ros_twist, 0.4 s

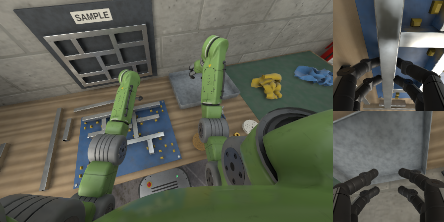R 585 -335 177, 44 -13 -89, 27 96 0, 35, tips 18 -25 146, 18 26 146, -18 25 146, -18 -25 146. L 540 138 42, 0 39 -92, -100 1 0, 20, tips 18 17 146, 18 -19 146, -18 -18 146, -18 17 146. Base. Camera 101 -18 669, 50 -13 -85, -25 -97 0

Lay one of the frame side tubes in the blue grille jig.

right_twist: {linear: {x: 0.000, y: 0.000, z: 0.000}, angular: {x: 0.00, y: 0.00, z: 0.00}}
right_gripper: {position: 0.034}
right_thumb: {thumb_x: 0.000, thumb_y: 0.000, thumb_z: 0.000}
right_index: {index_x: 0.000, index_y: 0.000, index_z: 0.000}
right_middle: {middle_x: 0.000, middle_y: 0.000, middle_z: 0.000}
right_ring: {ring_x: 0.000, ring_y: 0.000, ring_z: 0.000}
left_twist: {linear: {x: -0.005, y: 0.000, z: -0.033}, angular: {x: 0.00, y: 0.00, z: 0.00}}
left_gripper: {position: 0.005}
left_thumb: {thumb_x: 0.000, thumb_y: 0.000, thumb_z: 0.000}
left_index: {index_x: 0.000, index_y: 0.000, index_z: 0.000}
left_middle: {middle_x: 0.000, middle_y: 0.000, middle_z: 0.000}
left_ring: {ring_x: 0.000, ring_y: 0.000, ring_z: 0.000}
cmd_vel: {linear: {x: 0.000, y: 0.000}, angular: {z: 0.000}}
